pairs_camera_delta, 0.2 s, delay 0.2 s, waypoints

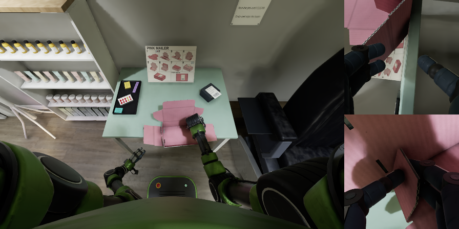R 138 94 979, -23 15 96, -94 -31 -17, 0, tips 0 -4 142, 12 11 146, -12 7 146. L -204 255 924, 67 -67 31, 4 45 89, 40, tips 0 29 146, 12 -28 146, -12 -28 146. Base. Head 0 60. Camera 936, 0 -50 -87

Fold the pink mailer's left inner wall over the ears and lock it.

R: position x=-1 y=+6 z=+4 rotation rx=-0.7 ry=-0.5 rz=-0.1 thumb thumb_x=+0 thumb_y=+17 thumb_z=-8 index index_x=+0 index_y=-27 index_z=-18 middle middle_x=+0 middle_y=-26 middle_z=-15 | L: position x=+9 y=-38 z=+27 rotation rx=-0.1 ry=+0.3 rz=+0.8 grip=+36 thumb thumb_x=+0 thumb_y=+18 thumb_z=+0 index index_x=+0 index_y=-18 index_z=+0 middle middle_x=+0 middle_y=-18 middle_z=+0 | base forward=+0 left=+0 turn_left=+0.0
